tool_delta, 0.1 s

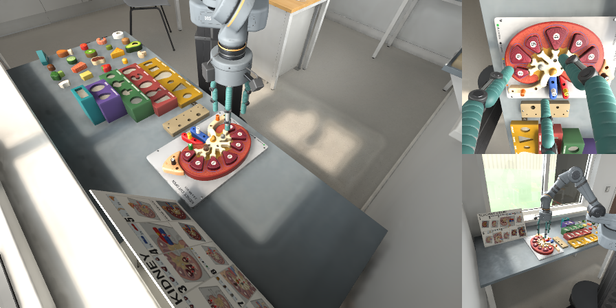R 15 494 519, 0 100 0, -7 0 -100, 84. Base. Camera 653, 3 80 60, 100 -4 0

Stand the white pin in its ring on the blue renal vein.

done
